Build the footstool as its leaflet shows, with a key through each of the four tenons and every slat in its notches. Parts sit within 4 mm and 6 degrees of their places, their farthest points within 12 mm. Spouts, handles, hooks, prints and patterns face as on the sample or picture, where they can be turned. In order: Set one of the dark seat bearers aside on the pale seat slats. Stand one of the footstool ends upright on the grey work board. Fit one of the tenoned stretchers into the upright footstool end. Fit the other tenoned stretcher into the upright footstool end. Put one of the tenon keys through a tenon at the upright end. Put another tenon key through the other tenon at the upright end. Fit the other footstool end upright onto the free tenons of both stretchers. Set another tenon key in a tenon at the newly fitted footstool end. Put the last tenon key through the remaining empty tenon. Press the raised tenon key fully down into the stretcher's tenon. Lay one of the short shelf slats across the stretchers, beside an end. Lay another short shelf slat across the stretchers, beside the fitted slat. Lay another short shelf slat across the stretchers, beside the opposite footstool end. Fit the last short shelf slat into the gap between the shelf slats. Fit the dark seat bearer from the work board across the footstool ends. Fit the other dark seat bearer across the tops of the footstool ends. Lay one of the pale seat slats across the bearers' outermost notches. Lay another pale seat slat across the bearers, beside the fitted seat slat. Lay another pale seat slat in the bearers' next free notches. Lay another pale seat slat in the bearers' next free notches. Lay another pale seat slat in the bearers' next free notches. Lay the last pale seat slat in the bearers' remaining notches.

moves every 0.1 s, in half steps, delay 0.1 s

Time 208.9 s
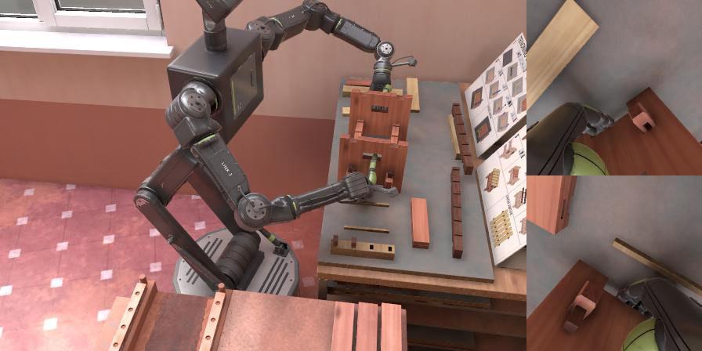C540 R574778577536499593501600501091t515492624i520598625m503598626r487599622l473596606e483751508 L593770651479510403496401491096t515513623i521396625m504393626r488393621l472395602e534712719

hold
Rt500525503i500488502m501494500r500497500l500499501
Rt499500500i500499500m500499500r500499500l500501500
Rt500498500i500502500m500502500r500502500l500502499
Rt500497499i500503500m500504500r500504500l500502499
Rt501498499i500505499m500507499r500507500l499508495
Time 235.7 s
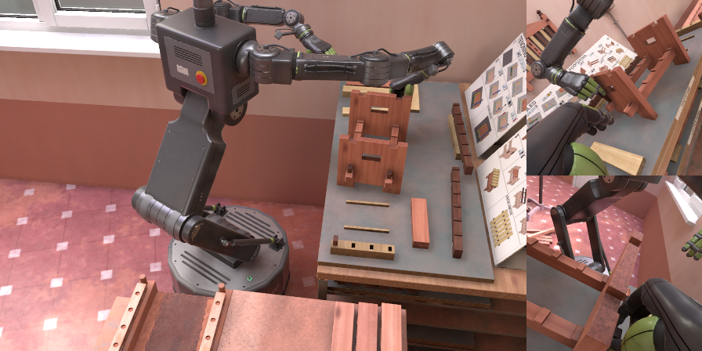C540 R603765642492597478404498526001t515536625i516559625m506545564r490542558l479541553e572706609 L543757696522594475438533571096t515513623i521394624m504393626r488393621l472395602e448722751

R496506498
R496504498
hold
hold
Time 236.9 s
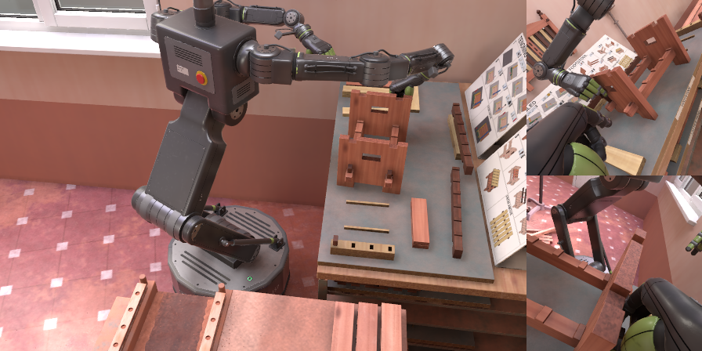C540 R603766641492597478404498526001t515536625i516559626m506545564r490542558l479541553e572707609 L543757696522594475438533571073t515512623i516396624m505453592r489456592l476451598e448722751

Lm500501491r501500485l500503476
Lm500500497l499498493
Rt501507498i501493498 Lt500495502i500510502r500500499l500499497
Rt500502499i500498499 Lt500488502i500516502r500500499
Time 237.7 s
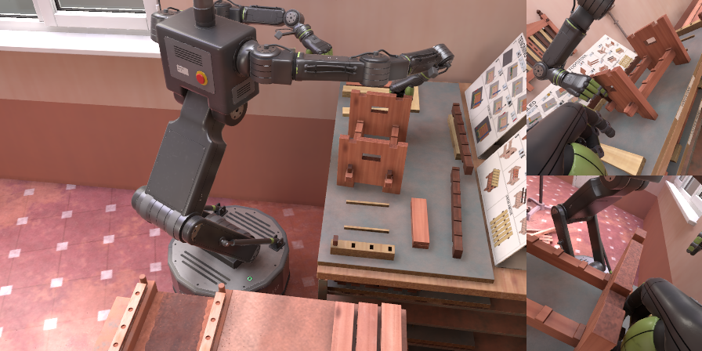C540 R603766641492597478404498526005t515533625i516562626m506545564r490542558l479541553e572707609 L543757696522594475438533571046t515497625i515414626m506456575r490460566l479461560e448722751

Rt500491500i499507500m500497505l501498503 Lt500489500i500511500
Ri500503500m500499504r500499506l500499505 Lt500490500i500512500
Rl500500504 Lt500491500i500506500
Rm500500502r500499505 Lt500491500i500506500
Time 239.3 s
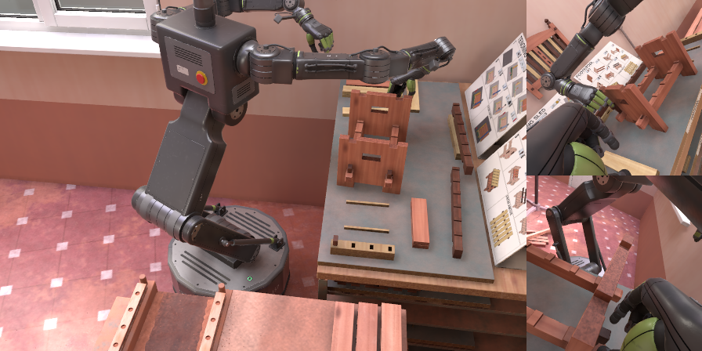C540 R604760645490597479404497529017t515525625i515569626m507544574r490540566l478539559e572705611 L543740696522594475438533571015t515474624i515433625m506457574r490460566l478461560e449713752

R494474525506528503500 L497460500
R494474523506532503500 L497480500
R491474520506534503500
R490476521506536503500
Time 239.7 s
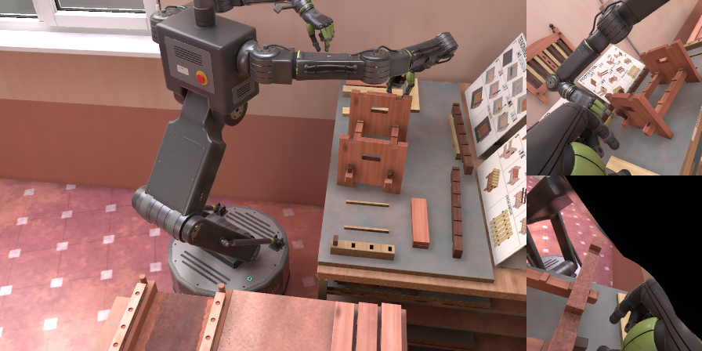C540 R603755651485598485413494549017t515525625i515569626m507544575r490540566l478539559e572704610 L543733696522594475438533571015t515474624i515433625m506457574r490460566l478461560e450708752

R490476521508536503500e497492465
R490478518508536503500e495492460
R490478518507536502500e490496460 L496498498
R490478521508536500500e490498457
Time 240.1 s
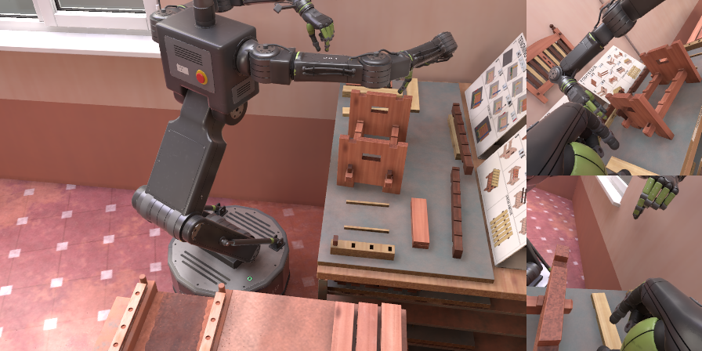C540 R601751656480598495430489570017t515525625i515569626m507544575r490540566l478539559e571702602 L543732696522594475438533571015t515474624i515433625m506457574r490460566l478461560e450708752

R490478521508536500500
R488480520507536499500 L497496500
R488480520507536499500
R490480518507536499500
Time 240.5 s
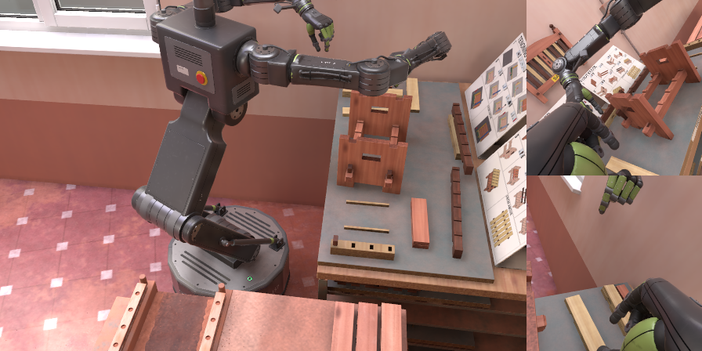C540 R599747661480598506451485586017t515525625i515569626m507544575r490540566l478539559e568702591 L543732696522594475438533571015t515474624i515433625m506457574r490460566l478461560e450708752

R490482518509536497500
R488482520509536497500
R488482520507536499500
R490482521506536497500
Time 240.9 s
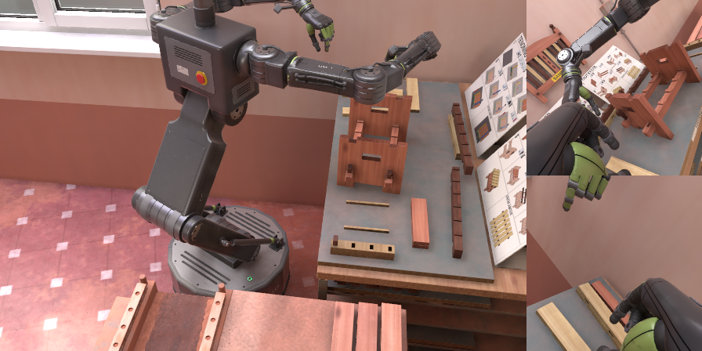C540 R598743666484597516476481595017t515525625i515569626m507544575r490540566l478539559e564702582 L543732696522594475438533571015t515474624i515433625m506457574r490460566l478461560e450708752

R488484522507536496500
R487484521507536496500
R488484520507536496500
R487484521506536494500
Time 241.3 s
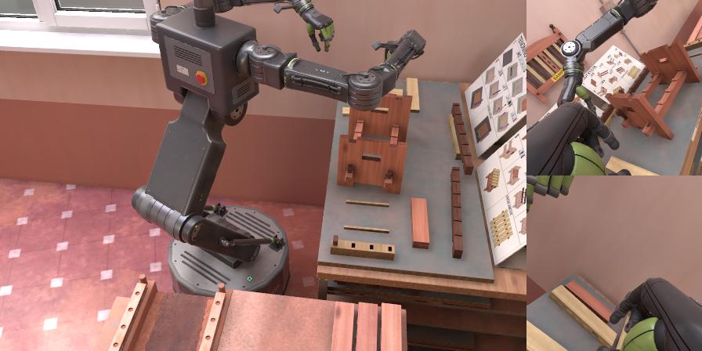C540 R596740671492597524502476597017t515525625i515569626m507544575r490540566l478539559e560703575 L543732696522594475438533571015t515474624i515433625m506457574r490460566l478461560e450708752

R487486521506536494500
R487488521506536494500
R487488521504536496500
R485488522503536494500
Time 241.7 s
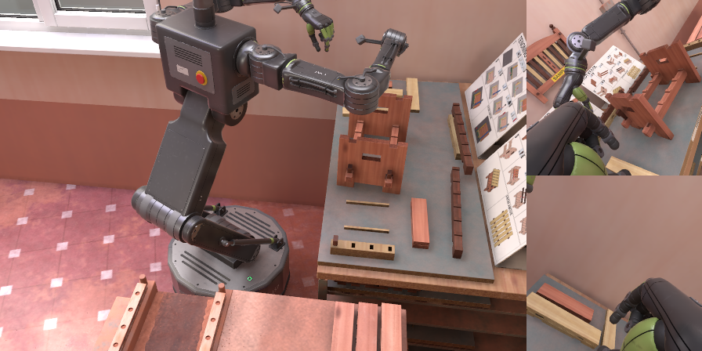C540 R595738675504596528527472592017t515525625i515569626m507544575r490540566l478539559e558703571 L543732696522594475438533571015t515474624i515433625m506457574r490460566l478461560e450708752

R488488522504536493500
R490488521504532493500
R490490518503528494500
R491492514502522496500
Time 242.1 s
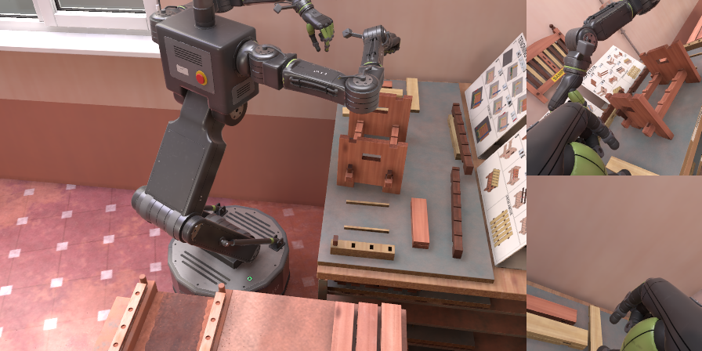C540 R593736680515595528547468582017t515525625i515569626m507544575r490540566l478539559e558703572 L543732696522594475438533571015t515474624i515433625m506457574r490460566l478461560e450708752

R494494508503514497500
R497496503501506499500
hold
R497496500
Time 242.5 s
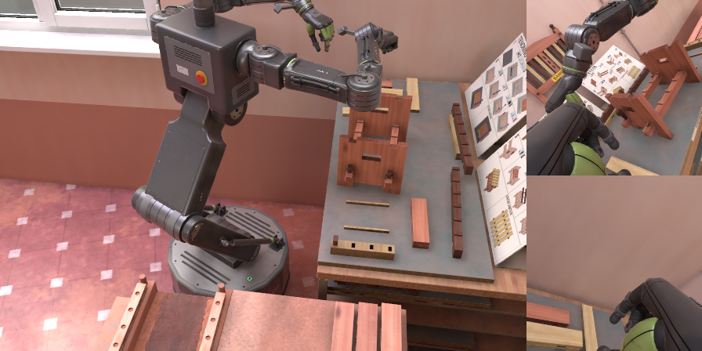C540 R593735682519594528553466578017t515525625i515569626m507544575r490540566l478539559e560703574 L543732696522594475438533571015t515474624i515433625m506457574r490460566l478461560e450708752

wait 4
L496498501
hold
hold
hold
B500500499
B500499493
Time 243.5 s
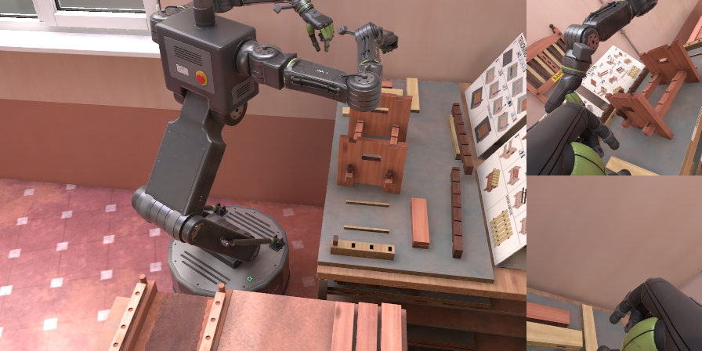C540 R592735682519594528553466578017t515525625i515569626m507544575r490540566l478539559e560703574 L543732696522594475438533571015t515474624i515433625m506457574r490460566l478461560e450708752

B500496484
B500494475
L500498497 B500493467
B500491458
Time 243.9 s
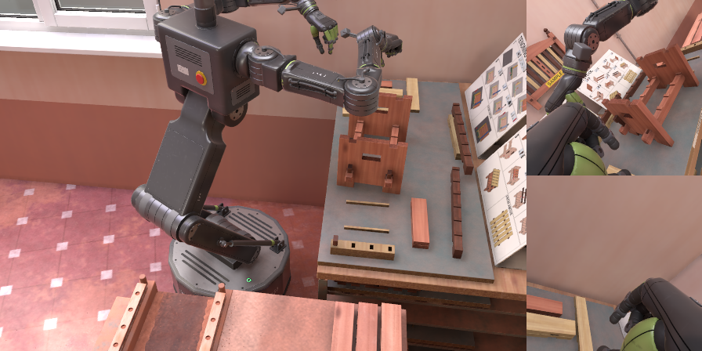C540 R596735672520594527558467574017t515525625i515569626m507544575r490540566l478539559e558703568 L547733689520594473442533574015t515474624i515433625m506457574r490460566l478461560e456708751

B500489451
B500488445
B500487439
B500486433
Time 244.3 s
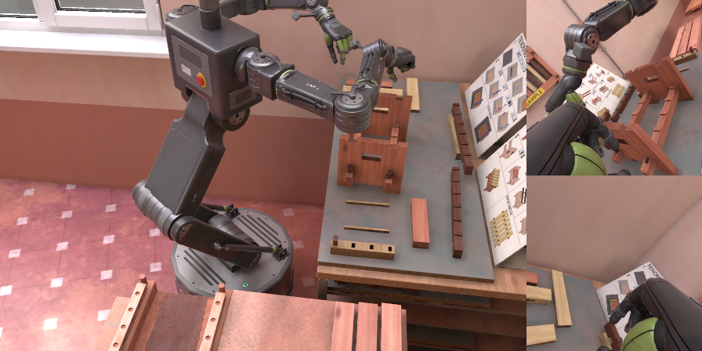C540 R602735645524594523569467565017t515525625i515569626m507544575r490540566l478539559e549703549 L557733670516594471454533582015t515474624i515433625m506457574r490460566l478461560e474708745

B499485428
B499484425
B499483422
B500483419
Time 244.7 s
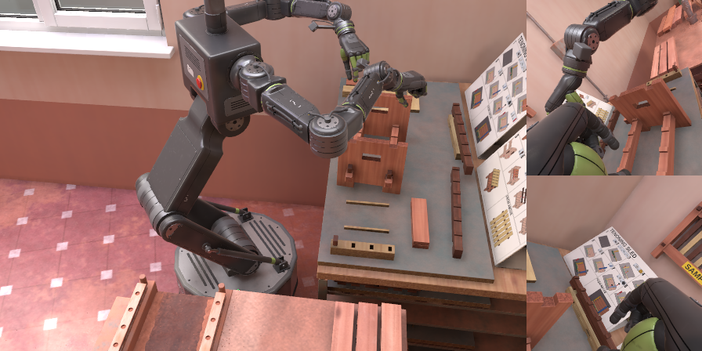C540 R604735606529594517581466548017t515525625i515569626m507544575r490540566l478539559e531703525 L564732640509594468473533590015t515474624i515433625m506457574r490460566l478461560e500708732

B500483418
B499483418
B499483419
B499483420
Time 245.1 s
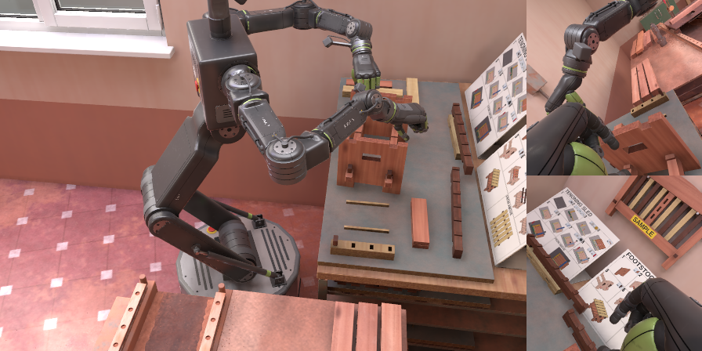C540 R595735562532594510590467526017t515525625i515569626m507544575r490540566l478539559e505703502 L566733605501594467496533594015t515474624i515433625m506457574r490460566l478461560e526708710

B500483423
B500484426
B500485430
B499486435
